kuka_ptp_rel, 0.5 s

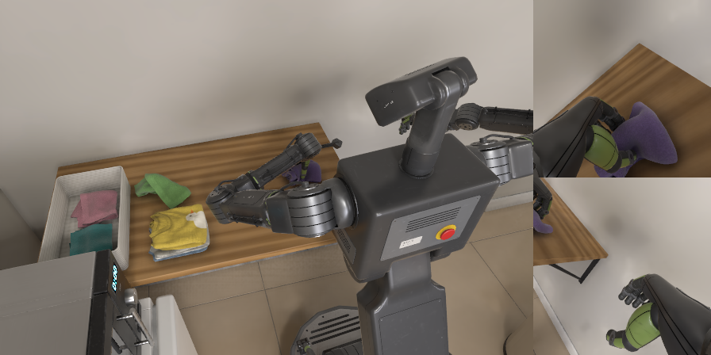R joints 52 94 -70 129 54 -27 34, 418 -314 1000, 24 9 -97, 89 36 26, 53, tips 15 13 125, 21 80 125, 4 80 125, -12 81 121, -27 83 110. L joints 52 31 -68 116 26 -89 67, 463 74 926, 0 1 -100, -100 7 0, 28, tips 15 -17 125, 21 -61 126, 4 -59 126, -13 -52 122, -28 -51 109. Torso joints 476. Base. Camera -444 442 1863, 68 -19 -71, -29 -95 -3

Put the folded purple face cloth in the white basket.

R: GRIP(52.2)
L: PTP_REL {A1 0.01, A2 -0.01, A3 0.00, A4 -0.05, A5 0.01, A6 0.03, A7 -0.02}
L: GRIP(3.4)
L: SET_thumb({thumb_x 2.4, thumb_y -24.1, thumb_z -7.1})
L: SET_index({index_x -0.3, index_y 13.8, index_z -4.1})
L: SET_middle({middle_x 0.5, middle_y 9.4, middle_z -2.7})
L: SET_ring({ring_x -0.1, ring_y -1.0, ring_z 0.1})
L: SET_little({little_x 0.2, little_y -2.1, little_z -0.5})
